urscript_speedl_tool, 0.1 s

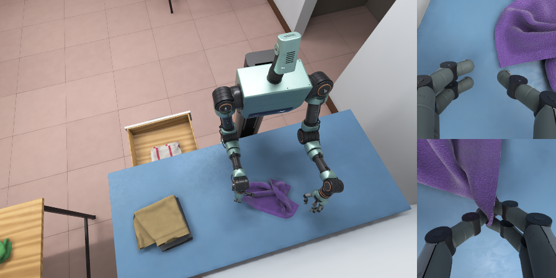R 134 1429 245, 2 99 -10, -30 -9 -95, 0, tips 0 -5 146, 12 7 146, -12 6 146. L 532 1387 185, -22 94 -27, -65 7 75, 27, tips 0 22 144, 12 -22 146, -12 -23 146. Base. Camera 2301, -3 91 40, 100 4 0

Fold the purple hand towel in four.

speedl(in_tool([0.000, 0.000, 0.000, 0.00, 0.00, 0.00]), a=5) # right
rq_move(255) # right
set_thumb([0.000, 0.000, 0.000]) # right
set_index([0.000, 0.000, 0.000]) # right
set_middle([0.000, 0.000, 0.000]) # right
speedl(in_tool([0.012, 0.034, 0.057, -0.05, -0.43, -0.40]), a=5) # left
rq_move(189) # left
set_thumb([0.000, 0.000, 0.000]) # left
set_index([0.000, 0.000, 0.000]) # left
set_middle([0.000, 0.000, 0.000]) # left
set_base([0.000, 0.000, 0.00])
